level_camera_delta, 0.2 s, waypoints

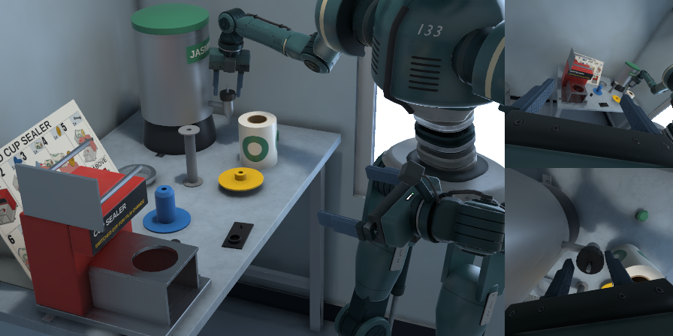R -101 939 2172, -12 99 3, 99 12 3, 52. L 124 626 1054, -72 14 68, 65 -19 74, 110. Base. Camera 1114, -2 48 88, 100 3 0

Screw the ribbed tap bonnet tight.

R500500500501492500480 L500500500 B500500500
